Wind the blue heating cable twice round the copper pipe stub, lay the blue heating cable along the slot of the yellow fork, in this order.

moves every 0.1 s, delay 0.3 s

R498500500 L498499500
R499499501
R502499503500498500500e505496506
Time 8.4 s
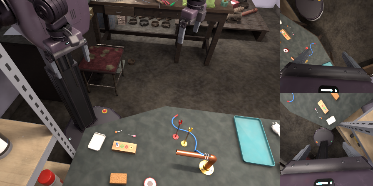C550 R438608366500600500433500425110e376503334 L550608418500600500567500575110e506519478

R507500507499495499500e510490516
R512500511499492499500e515485525
R514500514498490500500e518483533
R515501514498490501500e519484538
R514503512498490501500e518487539
R512503510498491500500e515490536
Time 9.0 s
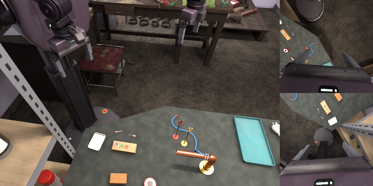C550 R442608369500600499439499421110e380499340 L550608418500600500567500575110e506519478

R508502507498493500500e512494529
R504501503499495500500e508497518
Re505499508
R499500500
hold
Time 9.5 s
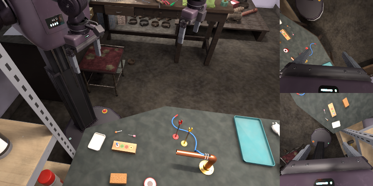C550 R450610375499600494454494412110e388492360 L550608419500600500567500575110e506519478

hold
hold
hold
R497499500
hold
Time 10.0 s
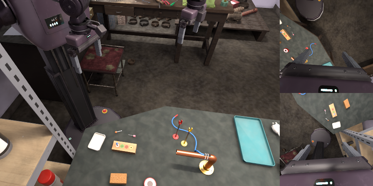C550 R450610376499600494455494411110e389492362 L550608418500600500567500575110e506519478

R497499500
hold
hold
hold
L499499501
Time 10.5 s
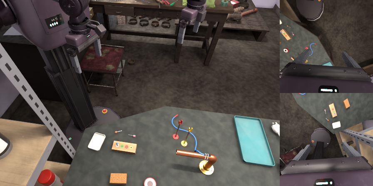C550 R450610376499600494455494411110e388492362 L550608418500600500567500575110e506519478

L500498502
L502496505499500499500
L505495509498501499500
L508494513497501499500
L510493516497501499500
L511492518497501499500
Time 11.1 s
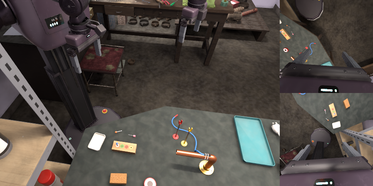C550 R450610376499600494455494411110e388492362 L551607420500600499567500574110e506519479

L512492521496501499500
L513492524495502499500
L513493526494503499500
L512495528493504499500
L511498530493504498500
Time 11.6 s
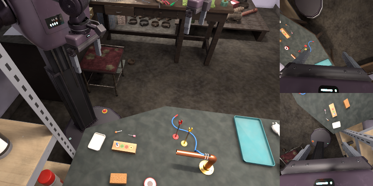C550 R450610376499600494455494411110e388492362 L558604430502600492569505572110e504520488

L510501530492505498500
L508505528492506499500
L505509525491508499500
L503513522490509498500
L501517518489510498500
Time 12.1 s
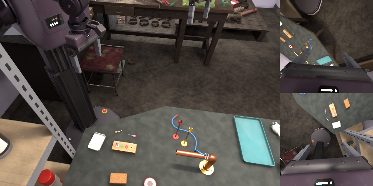C550 R450610376499600494455494411110e388492362 L565603446503597477575514565110e500528503

L499521512489512498500
L496525504488514497500e502533511
L494527496488516497500e504538509
L492529487487517496500e507539502
L490529479487519495500e509539499
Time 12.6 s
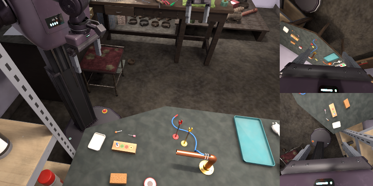C550 R450610376499600494455494411110e388492362 L567613456499590457587522544110e498542514

L489527470487521493500e511537493
L487525462487522492500e513536488
L485522454486524491500e515534481
L485516447486526488500e519531475
L483512444487526487500e519527471
